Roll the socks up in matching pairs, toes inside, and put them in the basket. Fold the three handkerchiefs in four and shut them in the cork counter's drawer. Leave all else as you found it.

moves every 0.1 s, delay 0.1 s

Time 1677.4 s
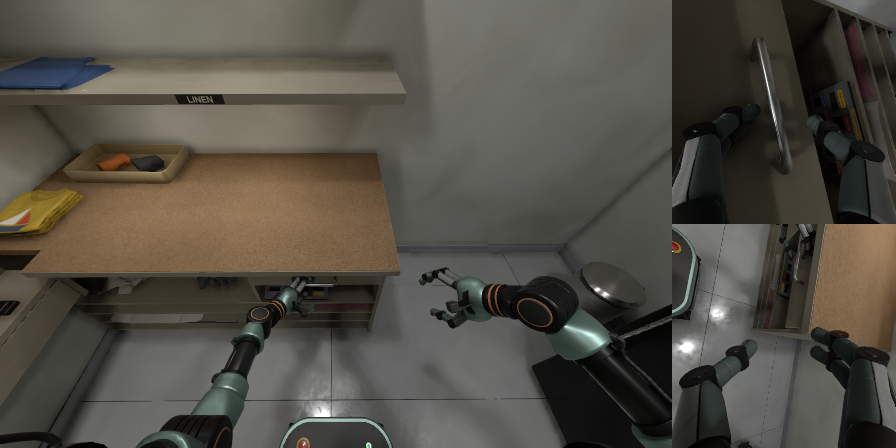C548 R557645323456579544480444580059t500461645i512537646m488538646e617607227 L472705362547549574474587459062t500535646i512466647m488447647e442634252 E500548

L493494492m500498500
L493495490m500507501
L493496489m500521501
L494495490m500522500
L494495490m500517499
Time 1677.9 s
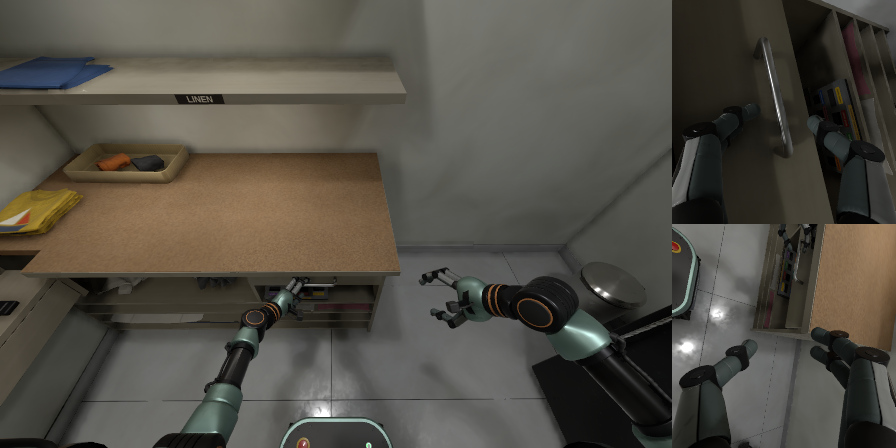C548 R557645323456579544480444580059t500461645i512537646m488538646e617607227 L470702359546549574474587459061t500535646i512466647m488448647e441634246 E500548

L494494491m500509499
L494494490
L494494491
L496496494
hold
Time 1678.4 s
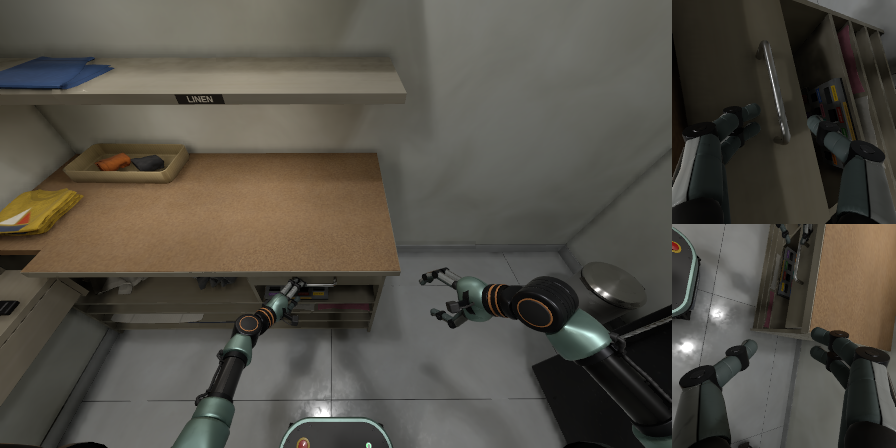C548 R557645323456579544480444580059t500461645i512537646m488538646e617607227 L467700354546549574474587459052t500535646i512466647m488465647e439635240 E500548

hold
hold
L496495493t500508500i500491500m500492500
L492491486499501501500t500509500m500491500
L489490482
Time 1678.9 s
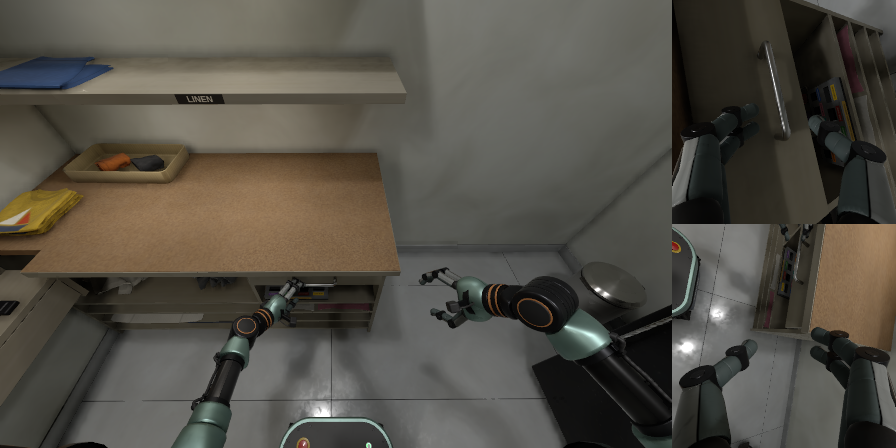C548 R557645323456579544480444580059t500461645i512537646m488538646e617607226 L465699352546549574474587458059t500539646i512462647m488462647e438635238 E500548

L489489484499501501500
L490489484498501501500m500499500
L490489484498501501500i500499500
L490489484
L489489483499501501500
